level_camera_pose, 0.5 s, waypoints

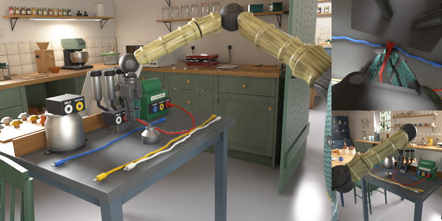R -160 354 1299, 0 100 -1, 59 1 81, 16. Camera 433, -1 25 97, 100 4 0
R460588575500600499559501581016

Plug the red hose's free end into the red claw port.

R456589578498600501559501581000
